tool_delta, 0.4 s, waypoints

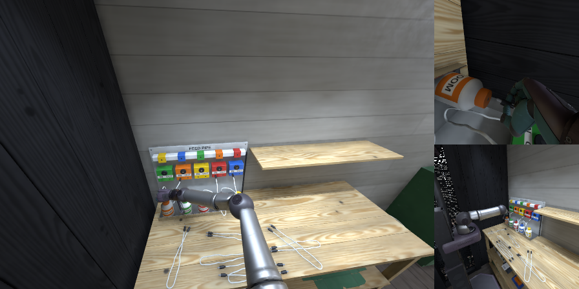R -347 740 680, -32 53 78, -93 0 -38, 0, tips 17 37 106, 18 59 108, 7 45 62, -10 43 56, -22 42 51. Base. Camera 930, 0 47 88, 100 0 0

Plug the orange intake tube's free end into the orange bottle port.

R504499503500491500500t505525482i507472477m500500500r500499500l501499501 B500500500
